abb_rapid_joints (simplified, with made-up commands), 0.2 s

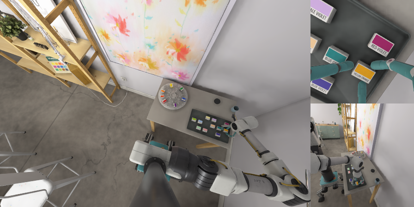R joints 39 86 -68 114 73 -65 123, 391 -509 24, 0 0 -100, -4 -100 0, 35, tips 0 -24 200, 21 12 199, -21 12 199. Torso joints 429. Base. Camera 34 5 1128, 34 12 -93, 31 -95 -1
MoveAbsJ [38.5,85.7,-68.0,113.8,73.4,-64.6,123.5], v10, fine, tool0;
g_MoveTo 35.5;
Set_thumb [0.0,-24.1,199.7];
Set_index [20.7,12.1,199.1];
Set_middle [-21.1,12.1,199.0];
Set_torso [428.8];
Set_base [0.0,0.0,0.0];

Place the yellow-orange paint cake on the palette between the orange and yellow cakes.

MoveAbsJ [38.5,85.7,-68.0,113.8,73.4,-64.5,123.6], v10, fine, tool0;
g_MoveTo 32.1;
Set_thumb [0.0,-21.1,199.7];
Set_index [18.7,11.1,200.1];
Set_middle [-19.1,11.1,200.0];
Set_base [0.0,0.1,0.0];
